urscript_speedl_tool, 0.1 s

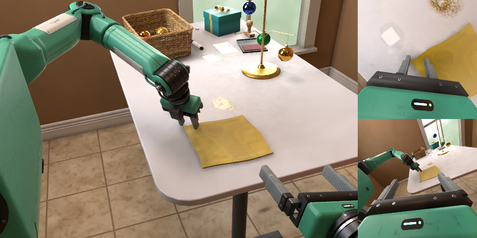R 169 400 426, -26 7 96, 94 26 23, 110. L -10 603 891, 18 93 33, 88 0 -48, 39. Camera 1373, -4 55 83, 100 7 0

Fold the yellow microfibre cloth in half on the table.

speedl(in_tool([0.000, 0.000, 0.000, 0.00, 0.00, 0.00]), a=5) # right
rq_move(0) # right
speedl(in_tool([-0.007, -0.003, 0.019, 0.00, 0.00, 0.00]), a=5) # left
rq_move(165) # left
